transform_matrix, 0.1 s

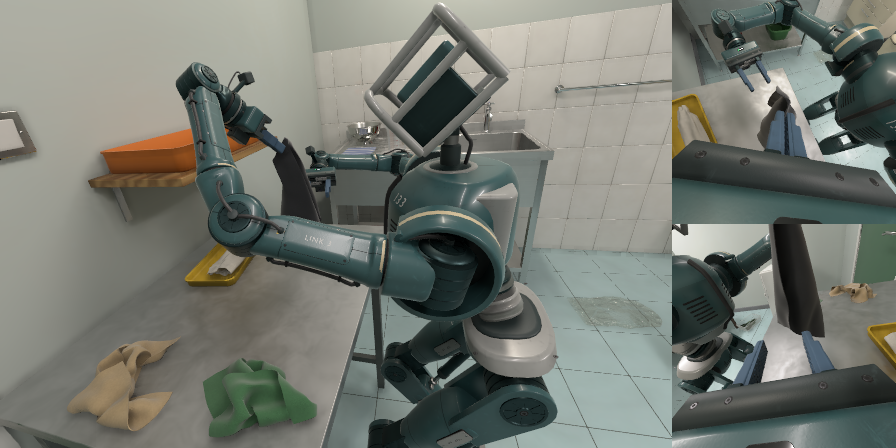R 397 -205 1013, -23 94 -24, 97 24 0, 50. L 412 -30 1195, -36 -61 -71, -86 52 -1, 2. Base. Camera 64 645 1330, 29 -86 -42, -96 -27 -10
right matrix: -0.062 0.970 -0.234 0.397 0.231 0.242 0.942 -0.205 0.971 0.005 -0.239 1.013; gripper: 0.050
left matrix: -0.371 -0.855 -0.361 0.412 -0.600 0.518 -0.610 -0.030 0.709 -0.010 -0.705 1.195; gripper: 0.002
base: 0.000 0.000 0.000

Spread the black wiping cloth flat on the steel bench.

right matrix: -0.073 0.959 -0.274 0.396 0.203 0.284 0.937 -0.200 0.976 0.013 -0.215 1.013
left matrix: -0.417 -0.812 -0.408 0.412 -0.569 0.583 -0.580 -0.031 0.709 -0.010 -0.705 1.195; gripper: 0.000
